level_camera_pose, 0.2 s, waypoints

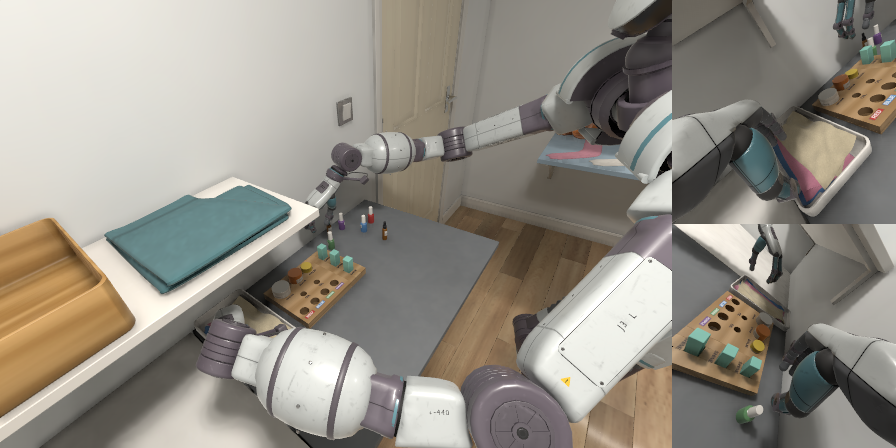R -115 623 914, -16 98 8, -77 -8 -63, 43, tips 22 26 153, 29 89 155, 6 90 154. L -294 660 473, -10 98 18, 50 20 -84, 74, tips 21 -10 153, 30 -105 155, 5 -105 154. Base. Camera 755, -5 57 82, 100 9 0
R471656479484598508423492437043t500500500i500500500m500500500 L426665368490598518550520416074t500500500i500500500m500500500 B500500500

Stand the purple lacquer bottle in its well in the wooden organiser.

R477656490482598508432493427039t500504499i500497499m500499499 L427665368490598518552521417075
